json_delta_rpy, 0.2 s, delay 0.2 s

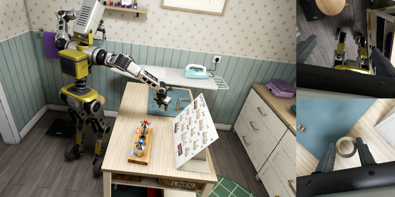R 88 -657 94, 35 -7 -93, -19 -98 0, 41. L 378 143 358, 0 0 -100, 0 -100 0, 110. Base. Camera -983 -975 852, 78 32 -53, 44 -89 11

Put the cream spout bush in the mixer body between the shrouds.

{"right": {"grip": 0.32}, "base": {"forward": 0.0, "left": 0.0, "turn_left": -1.5}}
